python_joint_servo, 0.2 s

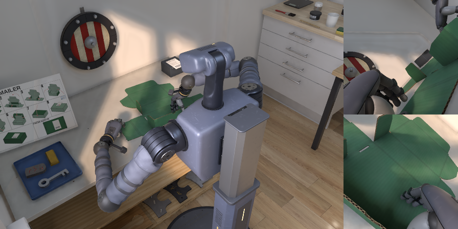R joints 79 49 -96 113 58 -69 71, 485 -165 33, -27 5 -96, 96 3 -27, 94, tips 15 -5 124, 21 103 125, 3 104 125, -12 103 122, -28 102 103. L joints 14 38 -26 92 -63 29 95, 570 150 22, 52 -51 -68, -37 59 -72, 15, tips 12 -33 124, 21 -62 126, 4 -62 125, -13 -63 122, -28 -65 109. Torso joints 630. Base. Camera -620 635 1143, 64 -43 -64, -58 -81 -3
right.servo_j([1.384, 0.860, -1.681, 1.976, 1.020, -1.198, 1.233])
right.gripper.move(0.094)
right.move_thumb(0.015, -0.005, 0.124)
right.move_index(0.021, 0.103, 0.125)
right.move_middle(0.003, 0.104, 0.125)
right.move_ring(-0.012, 0.103, 0.122)
right.move_little(-0.028, 0.102, 0.103)
left.servo_j([0.251, 0.664, -0.451, 1.612, -1.099, 0.512, 1.657])
left.gripper.move(0.015)
left.move_thumb(0.012, -0.033, 0.124)
left.move_index(0.021, -0.062, 0.126)
left.move_middle(0.004, -0.062, 0.125)
left.move_ring(-0.013, -0.063, 0.122)
left.move_little(-0.028, -0.065, 0.109)
torso.move(0.630)
base.move(0.000, 0.000, 0.000)

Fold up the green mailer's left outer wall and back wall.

right.servo_j([1.367, 0.848, -1.688, 1.927, 1.084, -1.177, 1.184])
right.gripper.move(0.096)
right.move_middle(0.006, 0.109, 0.126)
right.move_ring(-0.012, 0.104, 0.122)
left.servo_j([0.270, 0.649, -0.479, 1.602, -1.114, 0.498, 1.672])
left.gripper.move(0.017)
left.move_thumb(0.016, -0.030, 0.125)
left.move_ring(-0.013, -0.064, 0.122)
torso.move(0.628)
